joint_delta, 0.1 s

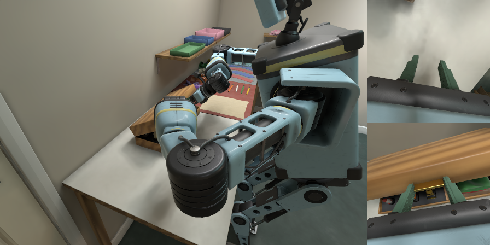R joints 112 20 -102 126 33 -97 109, 475 -38 953, 76 0 -64, 0 -100 -1, 60. L joints 107 65 -93 128 82 -85 -25, 389 280 894, 0 1 -100, -100 -3 0, 43. Torso joints 426. Base. Camera 177 738 1374, 30 -78 -55, -92 -38 3

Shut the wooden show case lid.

R492493478504477497521492 L500500500499500500499500 B500500500
